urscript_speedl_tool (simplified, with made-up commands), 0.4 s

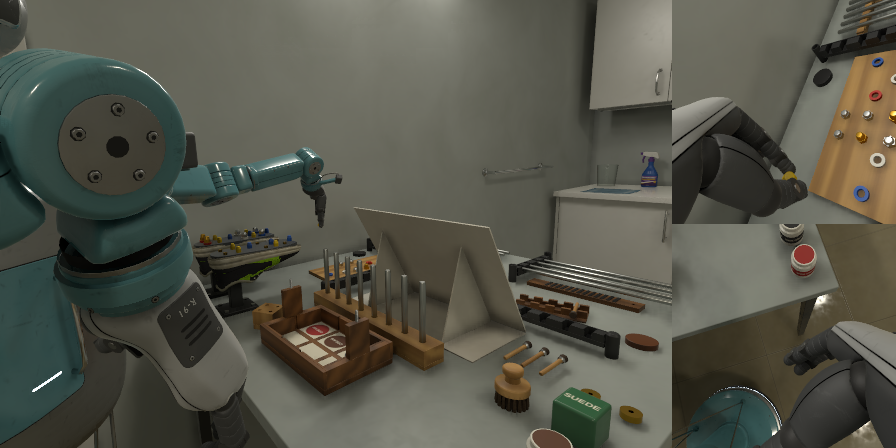R -146 181 277, -58 65 49, 71 70 -9, 96, tips 15 -12 123, 21 106 124, 4 106 125. L -58 218 1203, 0 100 0, -5 0 -100, 0, tips 16 -38 124, 16 -62 125, 7 -44 64. Base. Camera 416, -1 18 98, 100 4 0

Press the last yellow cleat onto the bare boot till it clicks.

right: speedl(in_tool([0.000, 0.000, 0.000, 0.00, 0.00, 0.00]), a=5)
right: rq_move(0)
right: set_thumb([0.000, 0.000, 0.000])
right: set_index([0.000, 0.000, 0.000])
right: set_middle([0.000, 0.000, 0.000])
left: speedl(in_tool([0.000, 0.000, 0.000, 0.00, 0.00, 0.00]), a=5)
left: rq_move(254)
left: set_thumb([0.000, 0.000, 0.000])
left: set_index([0.000, 0.000, 0.000])
left: set_middle([0.000, 0.000, 0.000])
set_base([0.015, -0.022, 0.018])
